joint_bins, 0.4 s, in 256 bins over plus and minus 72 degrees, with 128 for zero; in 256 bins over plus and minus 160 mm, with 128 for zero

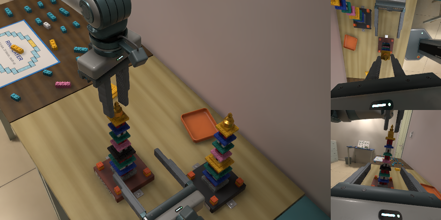R joints 65 70 -101 111 11 44 -132, 485 -186 898, 13 99 -1, 99 -13 0, 107. L joints 102 3 -80 96 103 -99 -168, 496 -106 1043, 0 0 -100, -99 -12 0, 34. Torso joints 635. Camera 170 -571 1674, 47 46 -75, 71 -70 2

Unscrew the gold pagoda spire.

130 128 126 128 129 128 127 213 127 128 127 129 127 129 128 69 129
